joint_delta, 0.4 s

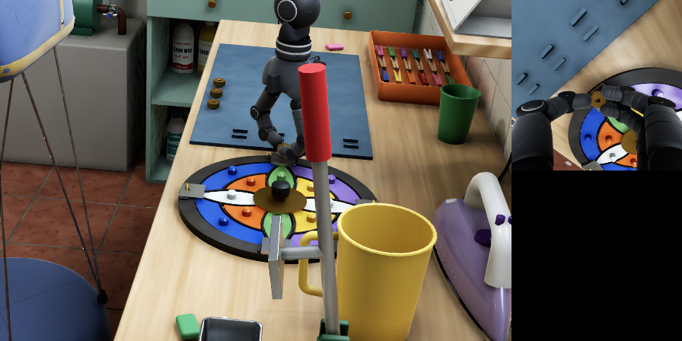R joints 118 38 -129 113 -63 12 -164, 710 -243 870, 0 0 -100, 80 -59 0, 13, tips 0 -19 158, 15 16 159, -15 16 160. Torso joints 613. Base. Camera 869 -1579 1522, -14 88 -46, 98 19 7

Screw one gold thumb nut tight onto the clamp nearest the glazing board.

R479511527496480491804487t500510496i500491495m500490494 B500500500
